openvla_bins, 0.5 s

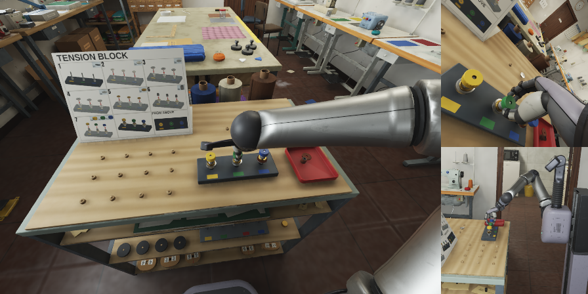R 52 18 505, 0 68 73, 11 -73 67, 21, tips 11 22 104, 20 55 105, 5 55 105, -8 35 47. Base. Head -7 47. Camera 471, 0 -68 -73

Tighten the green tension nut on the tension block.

128 128 128 128 128 128 91 123 119 129 129 136 129 128 136 130 128 128 128 128 128 128 128 128
